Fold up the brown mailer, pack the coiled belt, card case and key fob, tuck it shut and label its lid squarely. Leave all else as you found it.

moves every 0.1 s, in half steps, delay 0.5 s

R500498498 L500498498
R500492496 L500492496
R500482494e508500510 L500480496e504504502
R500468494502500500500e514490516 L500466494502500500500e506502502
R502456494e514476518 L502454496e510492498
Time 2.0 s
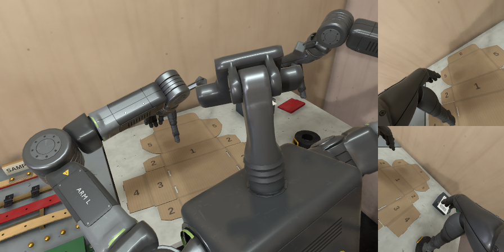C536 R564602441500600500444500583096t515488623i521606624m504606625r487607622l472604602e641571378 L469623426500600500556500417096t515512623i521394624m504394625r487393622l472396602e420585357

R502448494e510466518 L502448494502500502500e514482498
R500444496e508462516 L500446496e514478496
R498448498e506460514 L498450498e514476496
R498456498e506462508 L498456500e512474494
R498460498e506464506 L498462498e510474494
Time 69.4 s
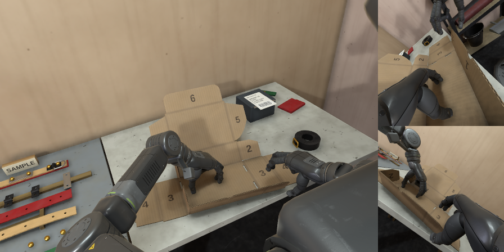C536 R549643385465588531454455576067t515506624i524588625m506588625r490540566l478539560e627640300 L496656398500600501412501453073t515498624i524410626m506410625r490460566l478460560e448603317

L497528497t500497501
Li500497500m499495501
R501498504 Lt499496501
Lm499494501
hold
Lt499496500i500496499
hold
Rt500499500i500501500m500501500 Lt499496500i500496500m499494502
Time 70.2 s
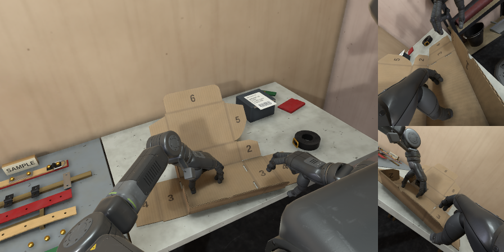C536 R549643385465588531454455576067t515506624i524588625m506588625r490540566l478539560e627640300 L496656398500600501412501453073t515499624i524411625m507411625r490460566l478460560e448604317

R489516520498504500500t500497500i500503500m500503500 Li500501500
R476536544497508497500e477512532 Lt499495500m499493502
R474530562491512496500e468518561 Li500503500
R481502570487516493500e470514590 Lt499494500
R477482569483514492500e456512601 Lt499494501m499493502
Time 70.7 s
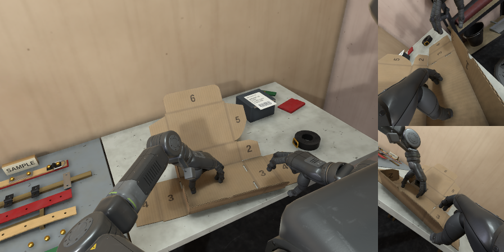C536 R549643385465588531454455576068t515505624i524588625m506588625r490540566l478539560e628640300 L496656398500600501412500453075t515499624i524407625m506411624r490460566l478460560e448604317

R462478563484508490500e446504605 Lm499493502
R442490549479506491500t500502500e442496606 Lm500493502
R430500532476508489500t501503500e442488606 Lt498494501
R428514513470510487500t502504500e443482592
R431526495470512487500e447478574 Lm500492502
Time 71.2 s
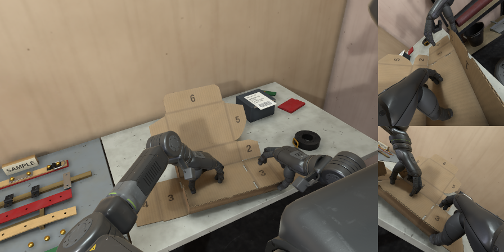C536 R545647397471591528460462583074t515502624i524591625m506591625r490540566l478539560e622643311 L496656398500600501412501453074t515498624i524409625m506410625r490460566l478460560e448604317

R443530477475510491500t503503501e468482554
R459530464483506494500e490486537
R476522470490502498500t503500501e502492521
Re502496509
R498502500498500500500
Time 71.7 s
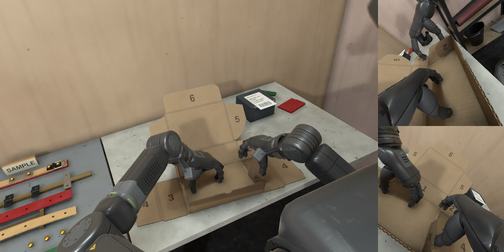C536 R530647405481598509464484592074t513502624i524591625m506591625r490540566l478539560e607641338 L496656398500600501412500453073t515497625i524409625m506409625r490460566l478460560e448604317

Rt501498500
hold
Rt501497499 Lt497496500
Rt500497499
hold
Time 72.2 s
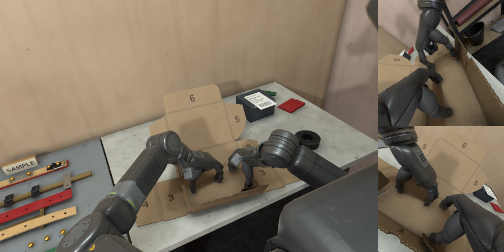C536 R523652398486599499467496594071t516505625i524591625m506591625r490540566l478539560e604638347 L496656398500600501412501453073t515497625i524409625m506409625r490460566l478460560e448604317

hold
Rt499497500
Lt497496500
hold
hold
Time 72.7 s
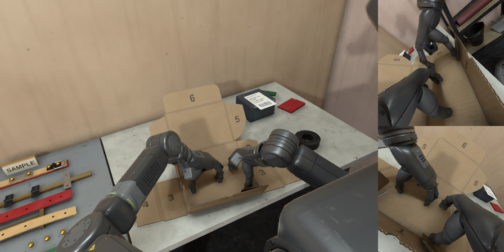C536 R522652398486599499467496594072t516504624i524591625m506591625r490540566l478539560e603638347 L496656398500600501412501453073t515497625i524409625m506409625r490460566l478460560e448604317

Rt499499500 Lt497497499
hold
Lt497497500
hold
Rt499499500
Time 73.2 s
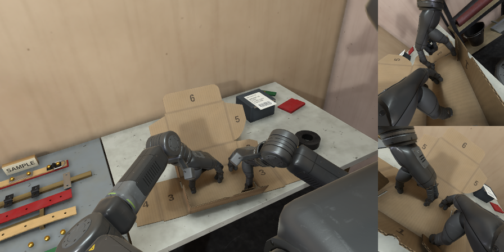C536 R522652398486599499467496594074t516502624i524591625m506591625r490540566l478539560e603638347 L496656398500600501412501453073t515497624i524409625m506409625r490460566l478460560e448604317

hold
Lm500493501
hold
Rt499500499
Lt496497500
Lt496497501
hold
R502502502t500499500
R502504502
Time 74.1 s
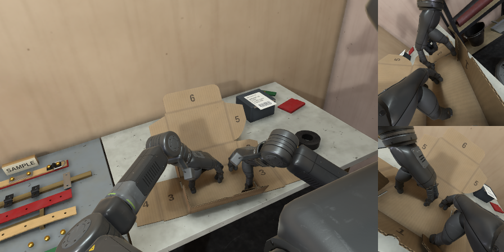C536 R522652398486599499467496594074t515502625i524591625m506591625r490540566l478539560e603638347 L496656398500600502412501453073t515497624i524409625m506409625r490460566l478460560e448604317

hold
Rt500499501 Lm501494502
Lt496498500
hold
R504498511500498500500t501495500i500504500m500504500
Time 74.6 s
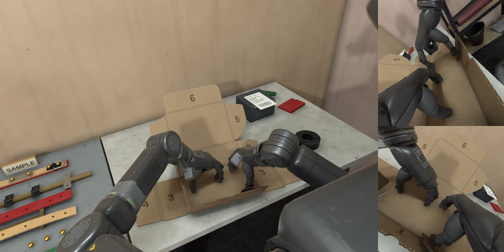C536 R523652398486599499467496594073t514503624i524591625m506591625r490540566l478539560e604638347 L496656398500600501412500452073t515497625i524409625m506409625r490460566l478460560e448604317

R523486536500492500500t501489499i500508500m500508500
R545476555500490500500t501488499i500507500m500507500 Lt496498499
R567476547500492500500
R581482530498496500500t500499500 Lm500493501
R588490529490496500500t500504500
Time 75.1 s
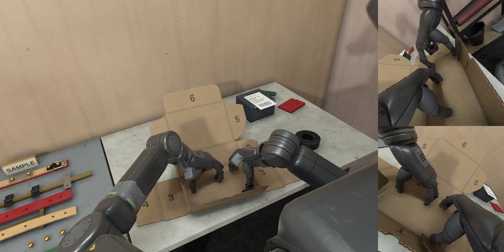C536 R523652398486599499467496594073t514503625i524591625m506591625r490540566l478539560e604638347 L496656398500600501412501452073t515497625i524409625m506409625r490460566l478460560e448604317

R586494539484494499500
R584498549480490498500
R576502553480492498500
R559506560480494498500
R537516567479498495500
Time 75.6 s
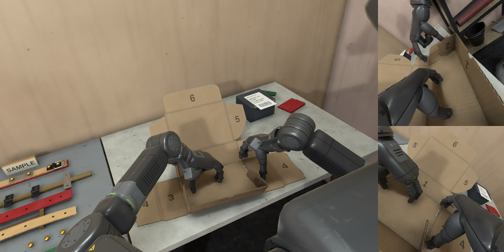C536 R535647407486599498461496592092t516491624i524599625m507599625r490540566l478539560e614635351 L496656398501600502412501452073t515497624i524409625m507409625r490460566l478460560e447604317

R505526579477502491500 Lt496497501
R480530575479504491500
R466522546489504494500
R460512514497502497500
R456504495 Lt496497500
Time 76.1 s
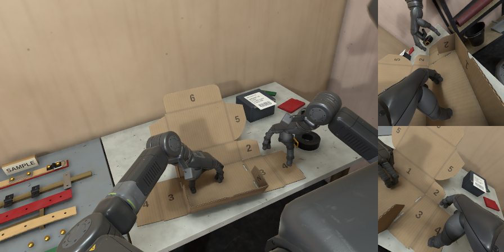C536 R556647418488598482455511589088t516495624i524599625m506599625r490540566l478539560e626628357 L496656398500600502412501452073t515497624i524409625m506409625r490460566l478460560e448604317

R456500486 Lm501492501
R454500484
R458502487
R473502492
Lm500492502
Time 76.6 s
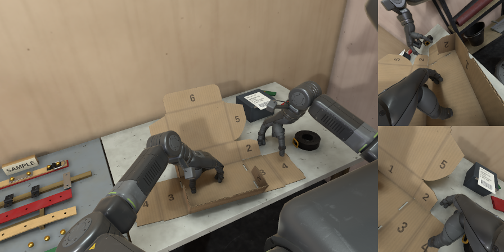C536 R552652430492594468458526587088t516495624i524599625m506599625r490540566l478539560e615623368 L496656398500600501412501452073t515497625i524409625m506410625r490460566l478460560e448604317

hold
hold
R499480475501498496500
R500464451504496493500i501499500
R500464443509490498500
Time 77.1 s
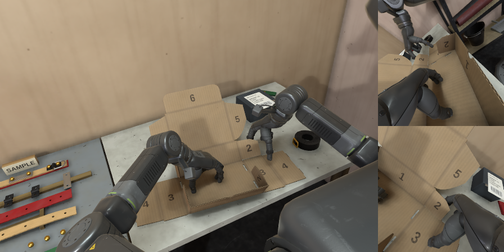C536 R543652427492595469458525587088t516495624i523599625m506599625r490540566l478539560e609624368 L496656398500600501412500452073t515497625i524409625m507409625r490460566l478460560e448604317

R495474448513482505500
R487486454516474510500
R481494463518470510500
R477502473520468511500i501500500
R474506480521468509500 Lm500491501
